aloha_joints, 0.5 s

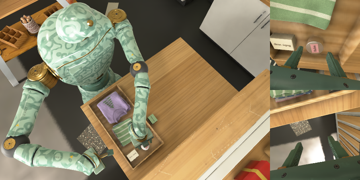R joints 118 54 -106 94 -114 100 -76, 568 -320 113, 0 1 -100, 99 -11 0, 66. L joints 105 -17 -107 35 -113 76 -160, 683 -96 59, 35 -7 -94, 25 97 2, 61. Torso joints 181. Base. Camera 663 -146 1011, -25 24 -94, 70 72 -1
[1.827, -0.300, -1.862, 0.611, -1.979, 1.318, -2.793, 0.55, 2.063, 0.939, -1.848, 1.636, -1.989, 1.742, -1.322, 0.60, 0.181, 0.000, 0.000, 0.000]

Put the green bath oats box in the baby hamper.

[1.968, -0.092, -1.861, 1.025, -2.008, 1.375, -2.572, 0.65, 2.063, 0.939, -1.849, 1.636, -1.989, 1.743, -1.321, 0.60, 0.181, 0.000, 0.000, 0.000]
